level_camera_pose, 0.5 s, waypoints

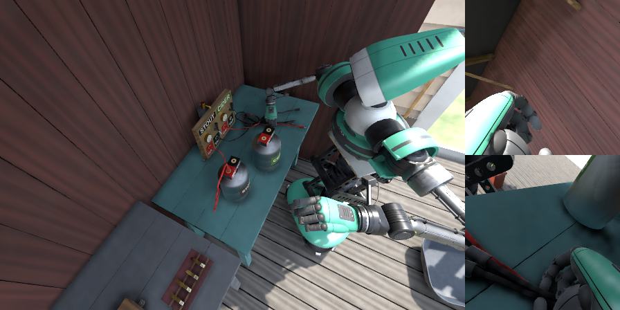R 157 1139 1043, 14 99 -1, -13 1 -99, 2, tips 18 33 107, 19 56 109, 6 45 62, -10 43 56, -22 42 51. L 89 559 204, -82 57 7, 56 82 -6, 14, tips 17 -27 106, 17 -68 107, 7 -44 74, -10 -40 66, -22 -39 59. Base. Camera 1898, -9 81 58, 99 11 0
R539785511514599499487501401002t500500500i500500500m500500500r500500500l500500500 L522640301418557507556582494014t500500500i500500500m500500500r500500500l500500500 B500500500

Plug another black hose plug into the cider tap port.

R533785501513599495464501407000t500508496i501491494m500500501l501498502 Lt500501500l500500499
